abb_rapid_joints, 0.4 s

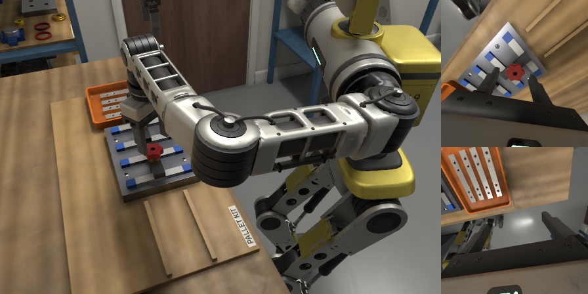R joints 123 47 -119 75 -68 93 2, 508 -338 1049, 0 0 -100, 34 -94 0, 110. L joints 98 26 -91 90 -82 93 -151, 466 85 973, 0 0 -100, 58 82 0, 62. Torso joints 373. Base. Camera 340 728 1520, -2 -75 -67, -100 3 0
T_ROB_R: MoveAbsJ [123.3,47.3,-119.0,74.5,-68.0,92.7,2.0], vmax, fine, tool0;
T_ROB_R: g_MoveTo 110.0;
T_ROB_L: MoveAbsJ [98.4,26.2,-91.1,90.4,-82.5,92.5,-151.1], vmax, fine, tool0;
T_ROB_L: g_MoveTo 62.0;
Set_torso [372.7];
Set_base [0.0,0.0,0.0];

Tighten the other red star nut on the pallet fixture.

T_ROB_R: MoveAbsJ [123.3,47.2,-119.0,74.3,-67.9,92.8,1.9], vmax, fine, tool0;
T_ROB_L: MoveAbsJ [106.5,33.1,-87.2,105.2,-73.3,97.6,-127.0], vmax, fine, tool0;
T_ROB_L: g_MoveTo 110.0;
Set_torso [371.8];
